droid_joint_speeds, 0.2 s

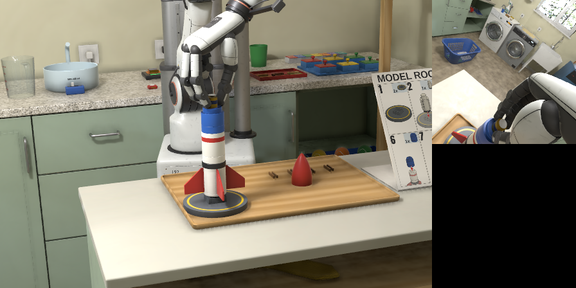R joints -21 14 78 -71 101 58, 652 72 262, 5 -3 -100, 43 -90 5, 14, tips 21 45 176, 34 83 178, 9 78 177, -15 61 80, -31 60 72. Torso joints 368. Base. Camera 2207 110 602, -96 -2 -28, -1 100 -3

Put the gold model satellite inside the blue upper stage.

[0.00, 0.00, -0.05, -0.02, 0.04, -0.05, 0.89, -0.003, -0.031, 0.005, 0.005, 0.023, 0.004, 0.000, 0.013, 0.000, 0.000, 0.000, 0.000, 0.000, 0.000, 0.000, 0.000, 0.000, 0.000, 0.00]
